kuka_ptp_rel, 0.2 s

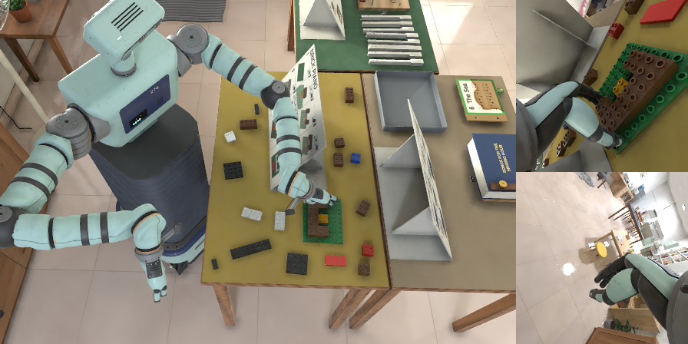R joints 100 84 -89 117 95 -105 120, 514 -348 963, -11 -18 -98, 84 -54 0, 13, tips 13 27 105, 17 52 105, 3 52 105. L joints 82 32 -74 62 75 -105 117, 654 186 806, -13 18 -97, -81 -58 0, 73, tips 11 2 104, 16 -84 105, 2 -82 105. Torso joints 195. Base. Camera 893 -406 2014, -33 40 -86, 77 64 0

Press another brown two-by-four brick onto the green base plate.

R: PTP_REL {A1 0.00, A2 0.03, A3 -0.01, A4 0.07, A5 -0.01, A6 -0.01, A7 0.04}
R: GRIP(13.1)
L: PTP_REL {A1 0.33, A2 0.57, A3 0.38, A4 1.00, A5 0.74, A6 -1.13, A7 0.44}
L: GRIP(75.3)
L: SET_thumb({thumb_x 0.4, thumb_y -3.1, thumb_z 0.8})
L: SET_index({index_x 0.5, index_y 3.5, index_z 0.7})
L: SET_middle({middle_x 0.5, middle_y 2.5, middle_z 0.1})
